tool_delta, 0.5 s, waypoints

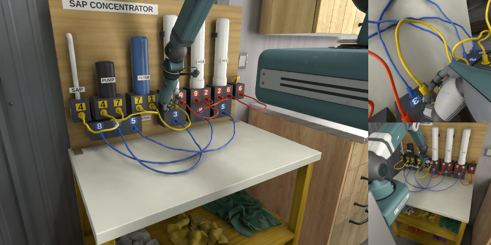R -42 252 965, 23 70 68, -65 63 -43, 2, tips 19 34 107, 19 58 109, 6 45 63. Camera 404, 0 32 95, 100 -1 0

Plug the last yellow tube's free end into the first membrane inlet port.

R587502473502507531498t500516490i502485490m500500499
